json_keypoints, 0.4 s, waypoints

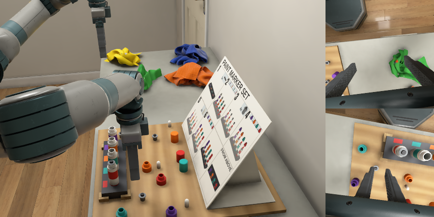R 515 -208 110, 0 0 -100, 2 100 0, 28. L 456 396 244, 0 0 -100, 0 100 0, 128. Camera 496 -974 746, 12 86 -50, 99 -16 -4
{"right": {"points": [515.7, -208.3, 230.0, 514.9, -232.3, 109.9, 516.0, -184.0, 110.0]}, "left": {"points": [456.8, 395.7, 363.7, 456.5, 469.8, 243.7, 456.5, 321.8, 243.7]}}

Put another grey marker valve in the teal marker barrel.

{"right": {"points": [529.6, -220.1, 162.9, 529.6, -244.6, 43.0, 530.7, -196.3, 42.8]}, "left": {"points": [456.4, 395.6, 363.6, 456.2, 469.8, 243.6, 456.3, 321.8, 243.5]}}
